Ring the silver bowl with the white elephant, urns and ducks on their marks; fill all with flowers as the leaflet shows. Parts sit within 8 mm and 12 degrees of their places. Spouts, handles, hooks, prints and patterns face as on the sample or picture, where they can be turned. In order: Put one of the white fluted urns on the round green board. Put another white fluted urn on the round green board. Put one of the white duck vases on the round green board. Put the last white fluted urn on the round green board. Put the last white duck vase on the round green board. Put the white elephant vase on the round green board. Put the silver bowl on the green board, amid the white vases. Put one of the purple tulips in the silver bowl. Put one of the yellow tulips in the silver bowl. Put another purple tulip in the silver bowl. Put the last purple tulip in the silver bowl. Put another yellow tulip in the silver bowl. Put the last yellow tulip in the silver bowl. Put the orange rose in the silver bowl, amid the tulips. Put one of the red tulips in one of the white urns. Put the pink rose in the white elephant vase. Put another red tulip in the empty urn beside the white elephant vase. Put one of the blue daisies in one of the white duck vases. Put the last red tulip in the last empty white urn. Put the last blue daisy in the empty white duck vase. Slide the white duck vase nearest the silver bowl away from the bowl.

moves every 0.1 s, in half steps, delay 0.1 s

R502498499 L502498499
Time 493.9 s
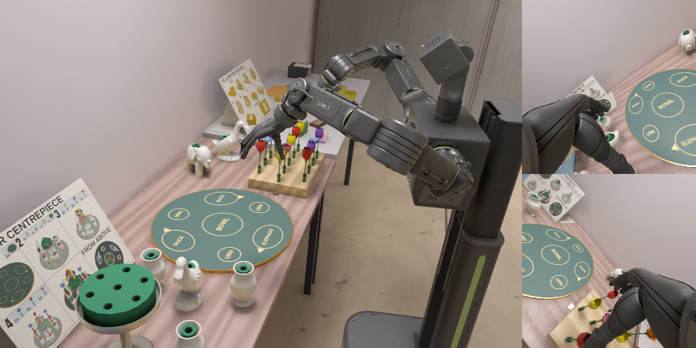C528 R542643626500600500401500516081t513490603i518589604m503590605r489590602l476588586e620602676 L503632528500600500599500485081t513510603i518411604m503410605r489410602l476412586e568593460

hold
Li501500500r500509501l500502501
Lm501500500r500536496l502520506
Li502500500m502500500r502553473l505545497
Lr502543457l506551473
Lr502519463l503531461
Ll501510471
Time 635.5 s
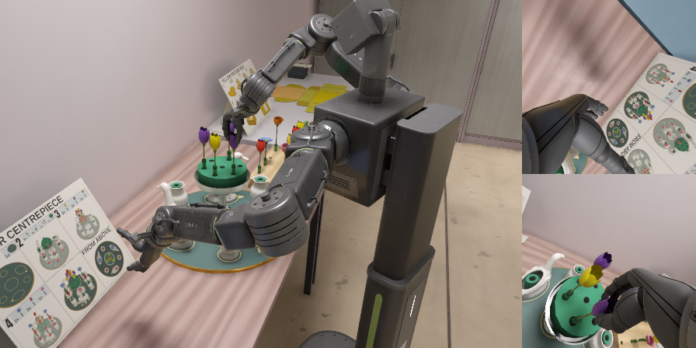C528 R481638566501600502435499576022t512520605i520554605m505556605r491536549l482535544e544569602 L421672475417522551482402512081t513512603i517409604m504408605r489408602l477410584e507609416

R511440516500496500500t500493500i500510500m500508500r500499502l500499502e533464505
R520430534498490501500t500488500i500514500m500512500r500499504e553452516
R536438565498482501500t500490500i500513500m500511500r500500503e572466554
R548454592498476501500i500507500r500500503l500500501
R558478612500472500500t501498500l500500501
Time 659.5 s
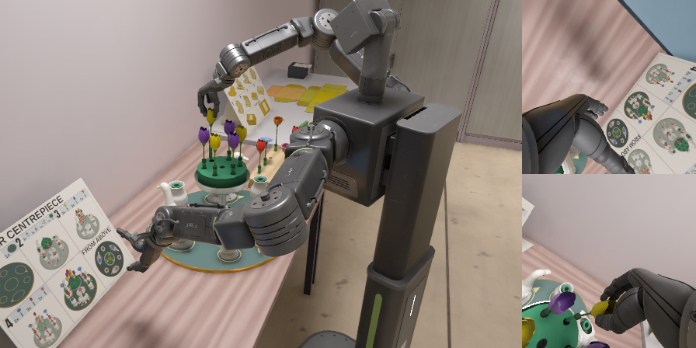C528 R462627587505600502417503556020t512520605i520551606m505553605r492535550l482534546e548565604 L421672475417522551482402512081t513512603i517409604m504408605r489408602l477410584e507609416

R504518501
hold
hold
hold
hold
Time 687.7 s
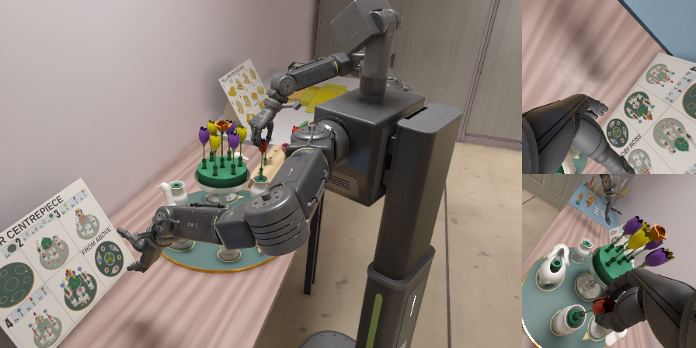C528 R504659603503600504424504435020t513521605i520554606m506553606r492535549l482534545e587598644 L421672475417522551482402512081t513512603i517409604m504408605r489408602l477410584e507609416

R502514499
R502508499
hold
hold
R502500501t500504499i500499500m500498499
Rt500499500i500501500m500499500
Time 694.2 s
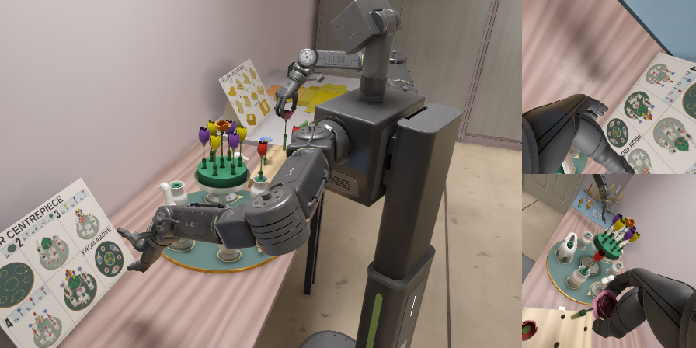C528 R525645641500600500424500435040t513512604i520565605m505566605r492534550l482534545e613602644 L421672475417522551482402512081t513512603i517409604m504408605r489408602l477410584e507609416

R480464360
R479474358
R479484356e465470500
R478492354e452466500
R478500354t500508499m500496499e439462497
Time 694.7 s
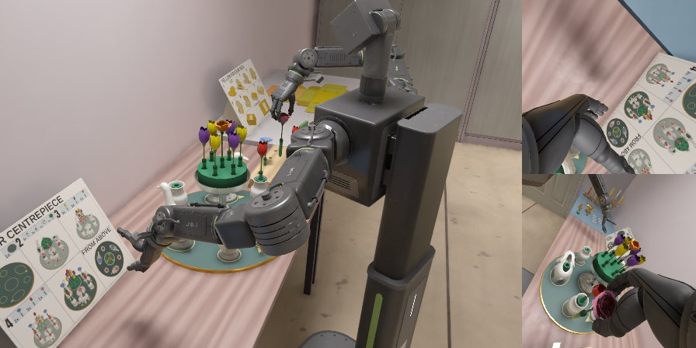C528 R520639613500600501424500435039t513512605i520564605m505565605r491535549l482535544e610597644 L421672476417522551482402512081t513512603i517409604m504408605r489408602l477410584e507609416

R480506354e427460494
R480514354
R481524356
R480536360i499496499
R481552366e380468468
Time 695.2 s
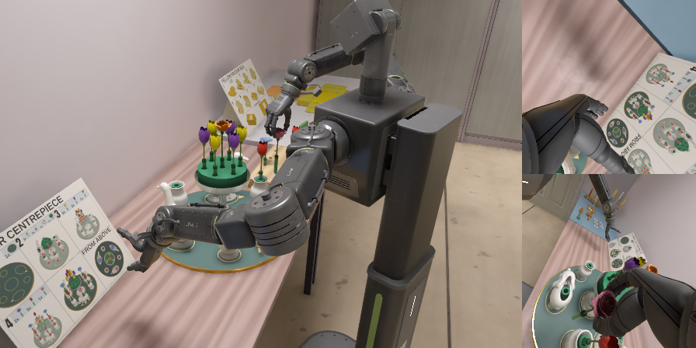C528 R515641584500600501424501435038t513514604i520564605m505565605r491535549l482535544e595588642 L421672475417522551482402512081t513512603i517409604m504408605r489408602l477410584e507609416

R483560380e384480465
R490560403496498501500e399494467
R494548431
R499530463
hold
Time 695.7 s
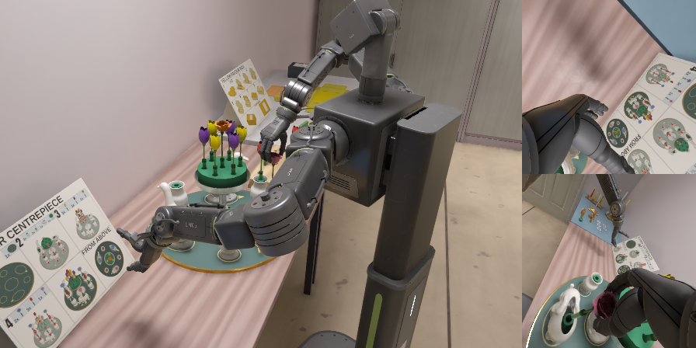C528 R512652564500600500424500435037t513514604i519563605m505564605r491535549l482535544e573584636 L421672475417522551482402512081t513512603i517409604m504408605r489408602l477410584e507609416

R503504495
hold
hold
hold
hold
hold
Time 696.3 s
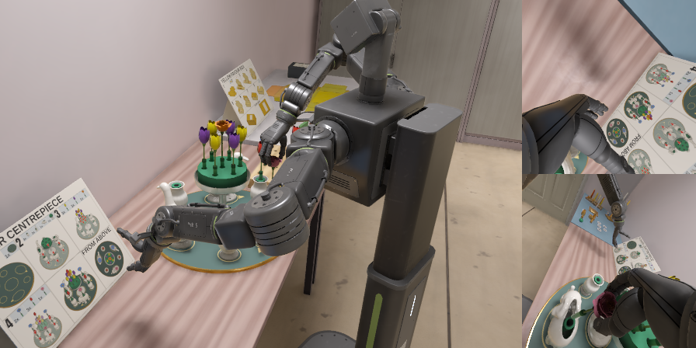C528 R512653562500600500424500435036t513514604i519563605m505564605r491535549l482535544e571585636 L421672475417522551482402512081t513512603i517409604m504408605r489408602l477410584e507609416

hold
hold
R505500503i501497500m500496500
hold
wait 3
R505502503504500501500
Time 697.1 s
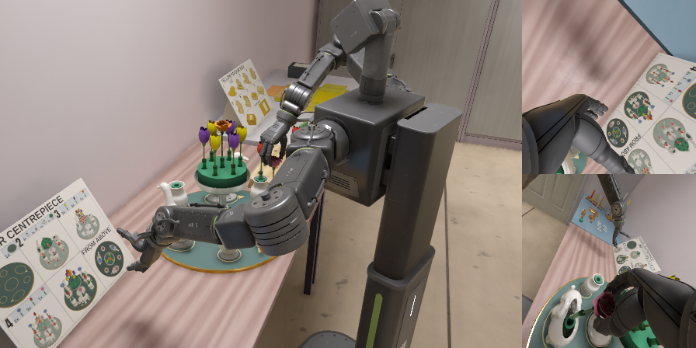C528 R512654563500600500424500435036t513514604i520562605m505563605r491535549l482535544e571585636 L421672475417522551482402512081t513512603i517409604m504408605r489408602l477410584e507609416

R510504505507500504500
R510508505507500504500
R507510504
R504512501
R504514499
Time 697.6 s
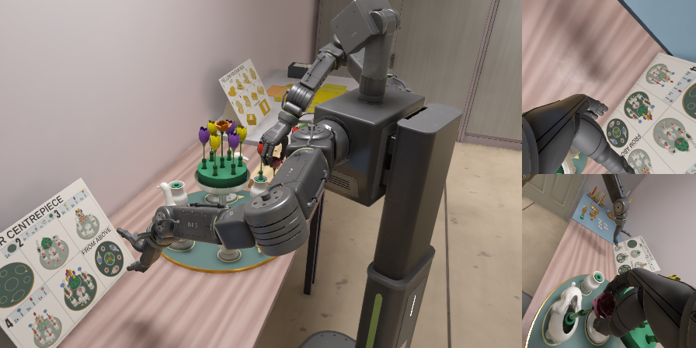C528 R513655564498600503424501435035t513514604i520562605m505563605r491535549l482535544e571586636 L421672475417522551482402512081t513512603i517409604m504408605r489408602l477410584e507609416

R502516499
R504518499
R504514501
hold
hold
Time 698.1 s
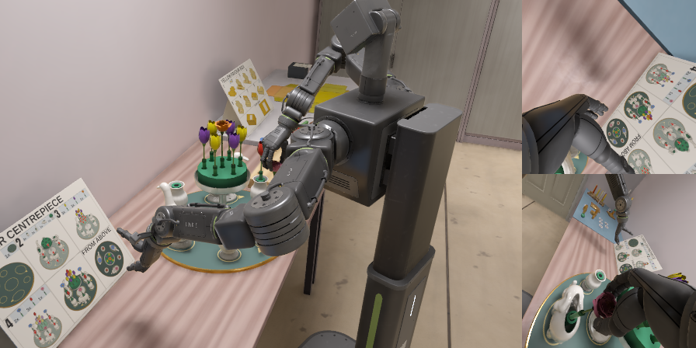C528 R513658563498600503424501435035t513514604i520562605m505563605r491535549l482535544e570588636 L421672475417522551482402512081t513512603i517409604m504408605r489408602l477410584e507609416

hold
R502506499t501508499i499497500m500496499
R502512499
R502516499m500495499r500500499
R502516499
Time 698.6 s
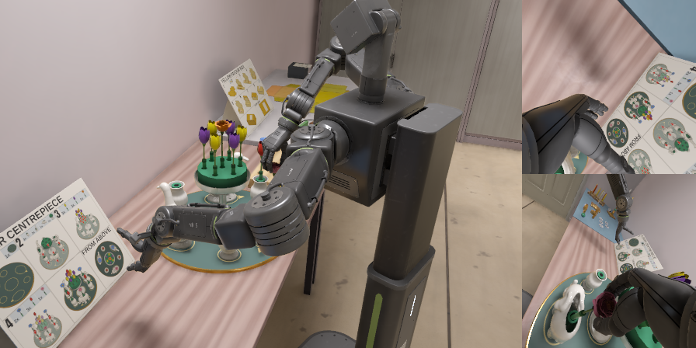C528 R513660563498600503424501435035t513515604i520562605m505563605r491535549l482535544e570589636 L421672475417522551482402512081t513512603i517409604m504408605r489408602l477410584e507609416

R502514499502500499500
Ri500497499
hold
hold
hold
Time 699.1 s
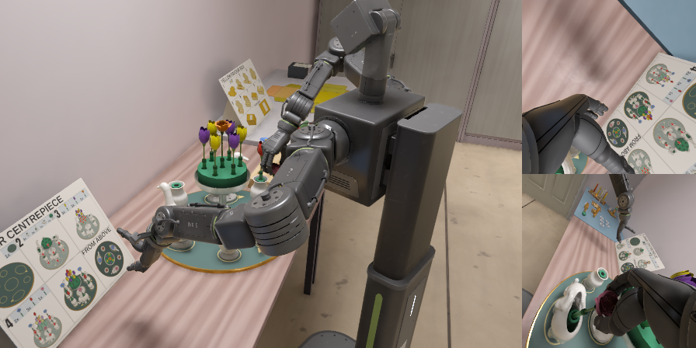C528 R512662563498600504424501435031t513517604i520560605m505561605r491535548l482535544e568591636 L421672475417522551482402512081t513512603i517409604m504408605r489408602l477410584e507609416

R504498501t500505499i500498500
R504496501t500502500i500499500m500499500
Rt500499500i500501500m500501500
R502496501t500498500i500501500m500501500
Rt500498500i500502500m500502500
Rt500497500i500502500m500502500
Rt500494500i500506500m500507500r500500501l500500501
R504496501t500489500i500511500m500512500r500498502l500500502
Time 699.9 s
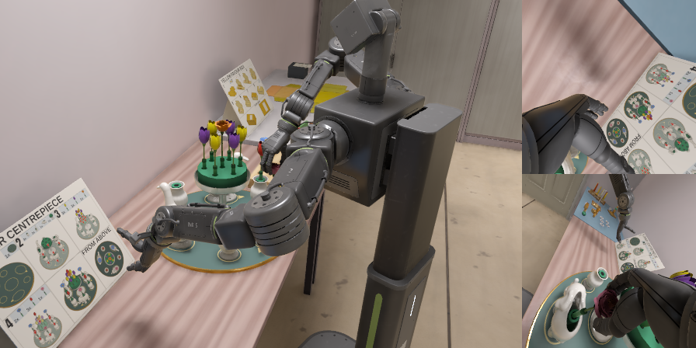C528 R512661563498600504424501435037t513514604i520564605m505564605r491535548l482535544e569590636 L421672475417522551482402512081t513512603i517409604m504408605r489408602l477410584e507609416

Rt500489500i500512500m500512500r501498503l500500503
R504494499i500509500m500508500r500498503l501498504
R502482499t500496500m500504500r500501504e503482495
R502468499r500501503l500499502e508470493
R502456499r500501503l500500502e512464492
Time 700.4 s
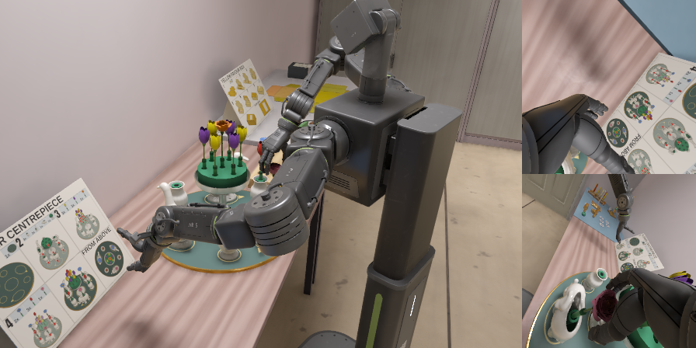C528 R513659564498600504424501435063t513502604i520577605m505577605r492533553l482533549e569589636 L421672475417522551482402512081t513512603i517409604m504408605r489408602l477410584e507609416

R507454502e519460492
R518462511505500494500e524462497
R530474523509500489500e526466497
R539482532514502483500
R541488534514502483500
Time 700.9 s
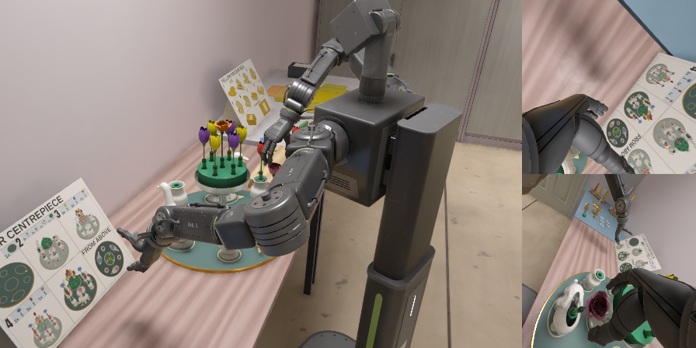C528 R515652566502600507424506435064t513501604i520577605m505578605r492534556l482533550e573582635 L421672475417522551482402512081t513512603i517409604m504408605r489408602l477410584e507609416

R532498524511500488500
R520512513
R510520505503500497500
R504524501
R502524499
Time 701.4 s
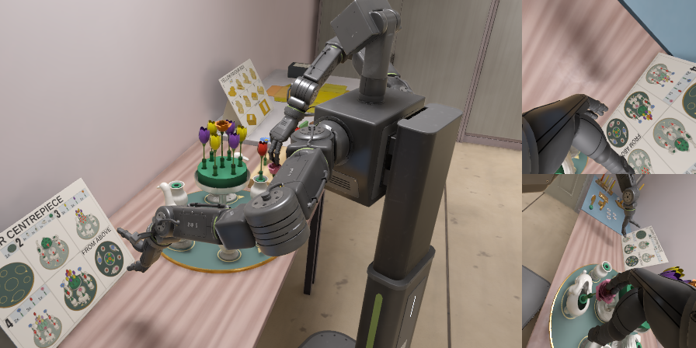C528 R520653570508599513425514436063t513501604i520577605m505578605r492534556l482533550e576580635 L421672475417522551482402512081t513512603i517409604m504408605r489408602l477410584e507609416

R502532501
R503534503i500502501
R501536504
R503536503e482512497
R502534501i499501500
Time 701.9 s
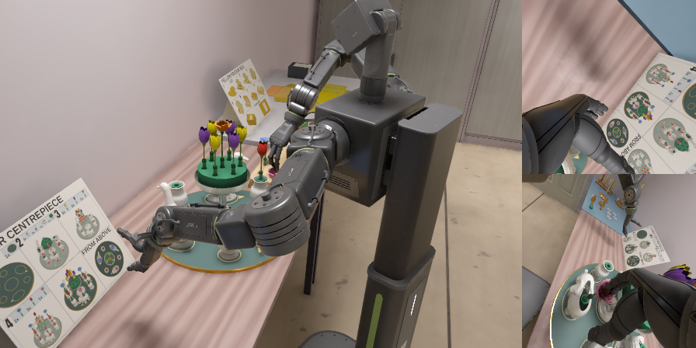C528 R520657569508599512425513436064t513501604i521578605m505578605r492534556l482533550e575583636 L421672475417521551482402512081t513512603i517409604m504408605r489408602l477410584e507609416

R502526501
hold
hold
Ri499498500
hold
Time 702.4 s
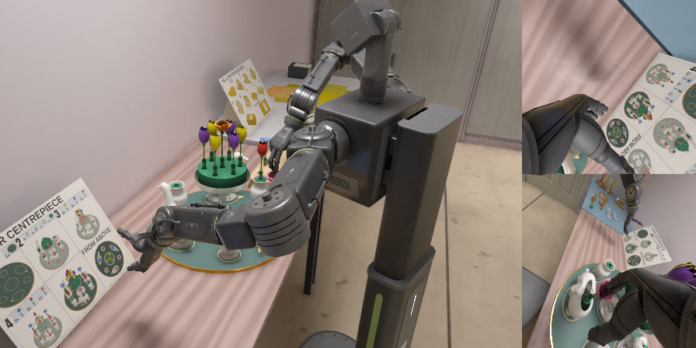C528 R520660569507599511425513436065t513501604i520580605m505578605r492534556l482533550e574584636 L421672475417521551482402512081t513512603i517409604m504408605r489408602l477410584e507609416

hold
Ri499498501
hold
R503498503i500498501
R501476504i500498501
R502446508
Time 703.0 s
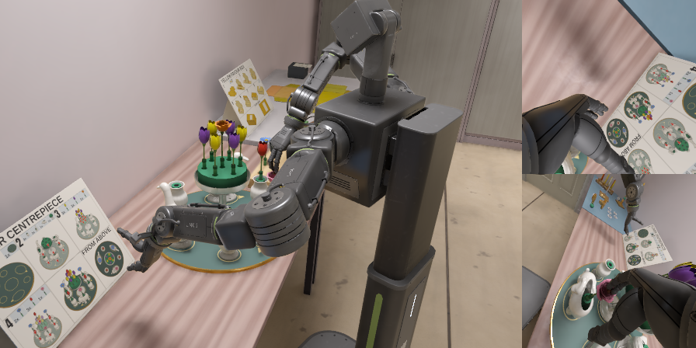C528 R520660569508599512425514436064t513501604i520578606m505578605r492534556l482533550e574584636 L421672475417522551482402512081t513512603i517409604m504408605r489408602l477410584e507609416

R506410513i500499500
R515394531500500500500i500501499
R526400561498500501500
R537424591497500503500e626516530
R546454614495500504500e637544533
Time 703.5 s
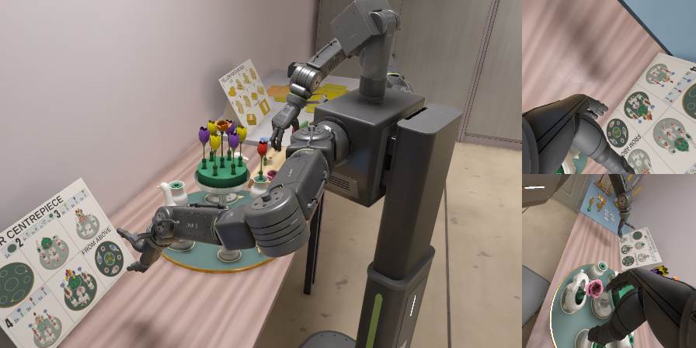C528 R522643576508599512424514436064t513501604i519577605m505578605r492534556l482533550e585578637 L421672475417521551482402512081t513512603i517409604m504408605r489408602l477410584e507609416

R550482627495500504500e637562526
R553506630494500502500e630574518
R553524630496500501500e617574507
R552536628496500501500
R552548627497500503500
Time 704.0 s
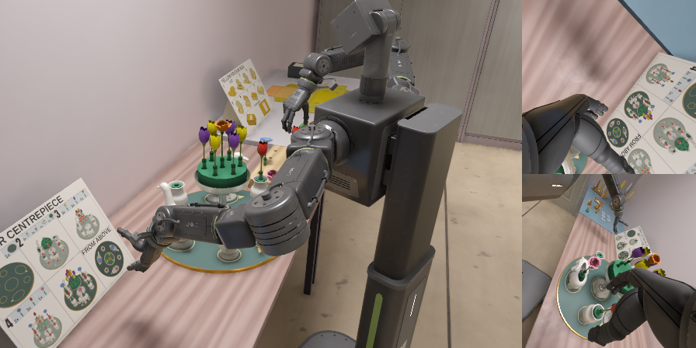C528 R532641601505600508424509435064t513501604i519578605m505578605r492534556l482533550e612590642 L421672475417522551482402512081t513512603i517409604m504408605r489408602l477410584e507609416

R551558625497500503500
R550566621497500503500
R549574617
R547584609498500501500
R543596602496500501500
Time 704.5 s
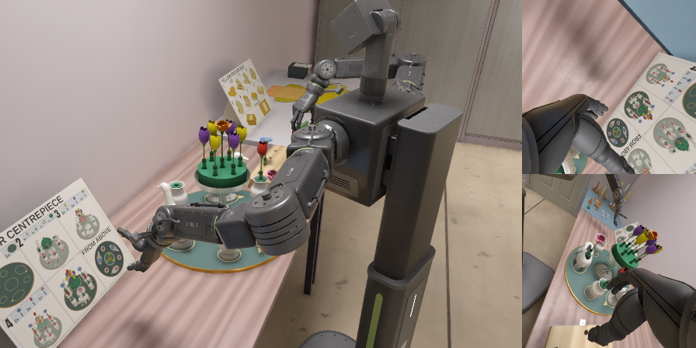C528 R541652625503600504424505435064t513501604i519578605m505578605r492534556l482533550e629603640 L421672476417522551482402512081t513512603i517409604m504408605r489408602l477410584e507609416

R538598587
R530590566499500502500e503514497
R521570544e501510502
R513540523
hold
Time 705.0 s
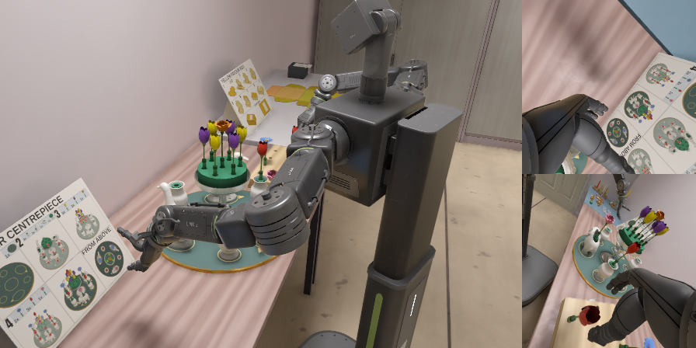C528 R547670640501600502425502434064t513501604i519578605m505578605r492534556l482533550e632608639 L421672476417522551482402512081t513512603i517409604m504408605r489408602l477410584e507609416

hold
R502500499
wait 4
R499498498
hold
hold
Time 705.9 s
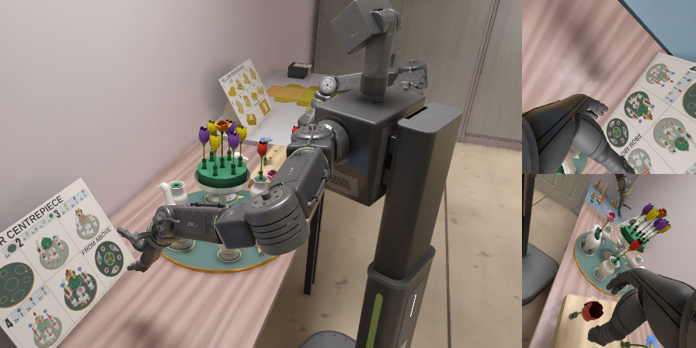C528 R547671641501600502425503434064t513501604i519578605m505578605r492534556l482533550e631609639 L421672476417522551482402512081t513512603i517409604m504408605r489408602l477410584e507609416

R501500498
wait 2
R503528497496500501500t500504500i500497500m500498500
R505554496495500504500t500507500i500494500m500495500
R505566496m500495500
R504558499t499506500i500494500m500495500
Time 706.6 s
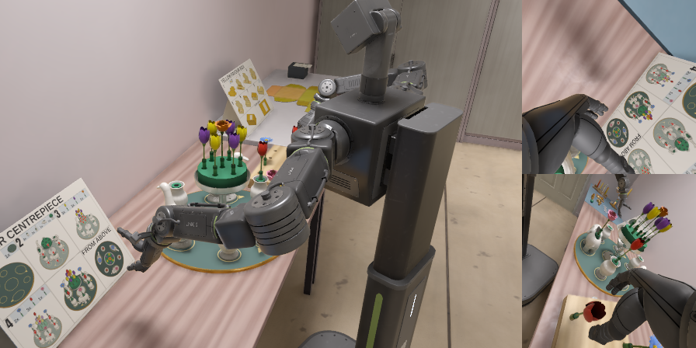C528 R547675640501600501425501434058t513505604i519575605m505576605r492534556l482533550e631609639 L421672475417522551482402512081t513512603i517409604m504408605r489408602l477410584e507609416

R504536499t499505500i500494500m500495500
Rt500505500m500495500
Rt500504500i501495500m500495500
Rt500504500i501495500m500495500
R502500499t500504500i500495500m500495500
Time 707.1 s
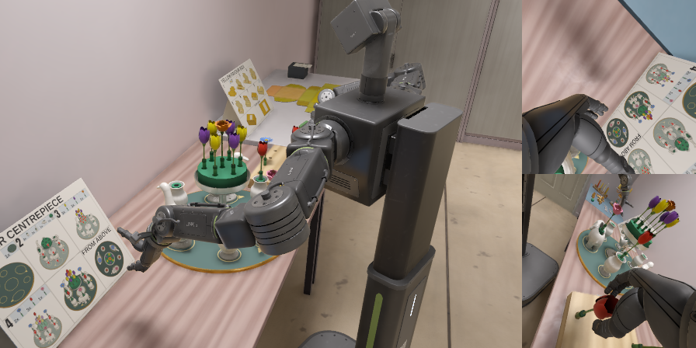C528 R547682640500600500425500434042t513512604i520566605m505568605r492534556l482533550e629611640 L421672476417522551482402512081t513512603i517409604m504408605r489408602l477410584e507609416

Rt500504500i500495500m500495500
Rt500503500i500495500m500495500
Rt500503500i500496500m500495500
Rt500503500i500495500m500495500
Rt500504500i499500500m500500499
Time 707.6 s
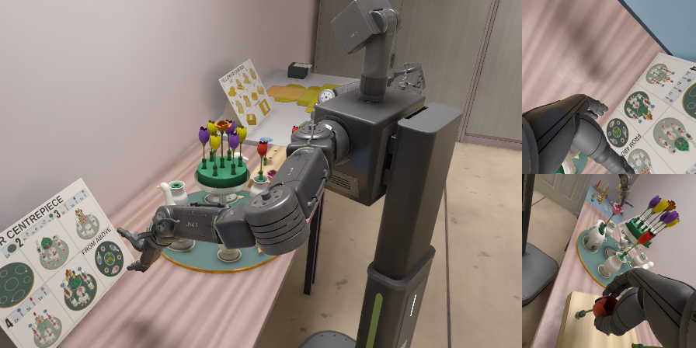C528 R547683640500600500424500434029t513518604i520559605m505560606r492534556l482533550e629611640 L421672476417522551482402512081t513512603i517409604m504408605r489408602l477410584e507609416

Rt500501500i499500500m500499499
Rt500505499i499498499m500497499r500500499l500500499
R500486500t501505499i500496499m500495499r500500497l500500498
R499466498t500506499i500496499l501500498
R499434498l501500498
R501402496r500500498l501500498
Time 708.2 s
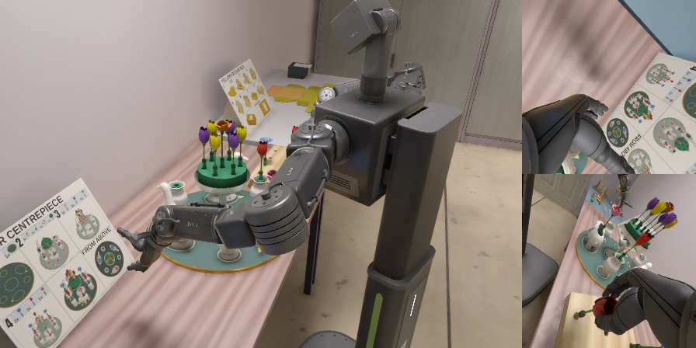C528 R547680640500600500424500435026t513519604i520557605m505559605r492534553l482533548e630611640 L421672476417522551482402512081t513512603i517409604m504408605r489408602l477410584e507609416

R498376494t500504500i500498500m500498500r500500498l500500498
R497362490m500497500e514472492
R490358480t501505499i500497500r500501498l500501499e503466495
R483360470t501507499i500496500m500495499l500501499
R471370452i500496499l500501499
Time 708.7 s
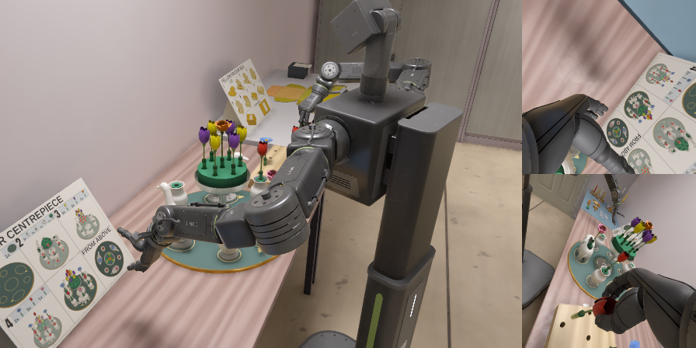C528 R546654638500600500424500435025t512520605i520557605m505558606r492534550l482534546e633606638 L421672476417522551482402512081t513512603i517409604m504408605r489408602l477410584e507609416

R462380434t501507499i499496499r500501499l500501499
R450396417
R442412402t501508498
R435428392498500501500
R431440387e424438510
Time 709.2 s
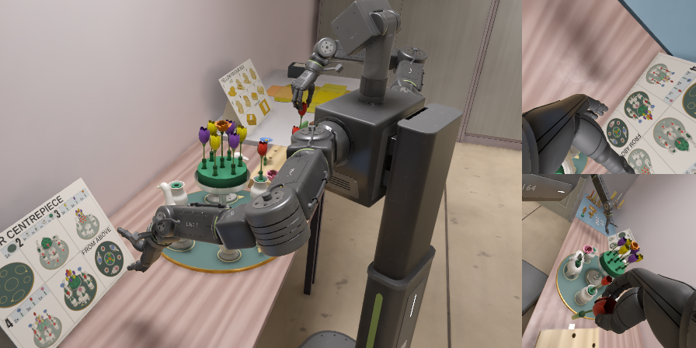C528 R536631624500600501424501435023t513521604i520556605m505557605r492535549l482535545e627598640 L421672476417522551482402512081t513512603i517409604m504408605r489408602l477410584e507610416

R428450384e416434506
R427460380e408432500
R427468378e400432492
R426474376
R424478376
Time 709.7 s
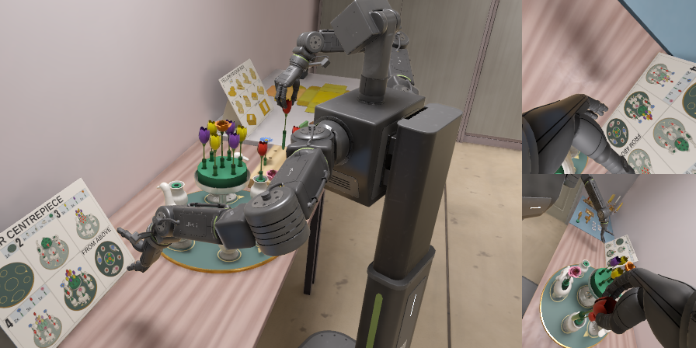C528 R521622600501600501424501435022t513521604i520556605m506557605r492535549l482535545e609585641 L421672475417522551482402512081t513512603i517409604m504408605r489408602l477410584e507609416

R424484376e384438467
R424492376e383440455
R424498374e382444445
R424504374e381450435
R424510376e381458429
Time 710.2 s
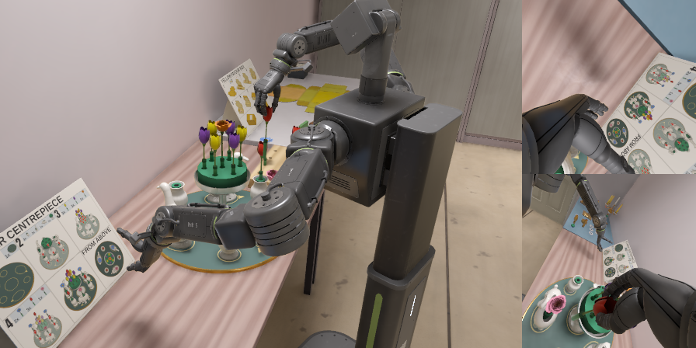C528 R505620575501600501424501435022t513522604i519556605m506556605r492535549l482535545e585572633 L421672475417522551482402512081t513512603i517409604m504408605r489408602l477410584e507609416

R425518378e383466420
R427528380e387476414
R428544384t500505499i500496499m499496499e390486409
R432560389e395498406
R440580401e403510410
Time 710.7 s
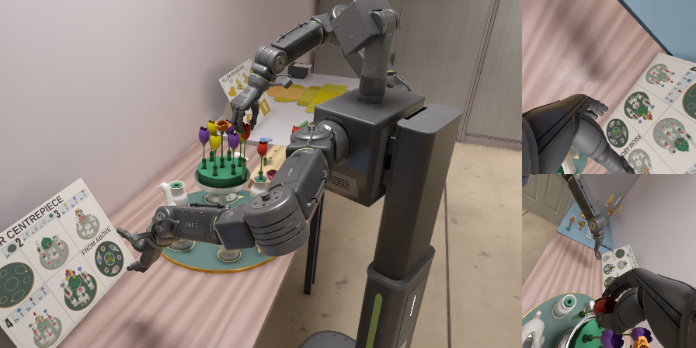C528 R489625550501600501424501435021t513522604i520555605m505556605r492535549l482535545e561565617 L421672475417522551482402512081t513512603i517409604m504408605r489408602l477410584e507609416

R451600418e411530424
R464606440e422550448
R476600459e436562473
R486576475e453556489
R494544487e472538498
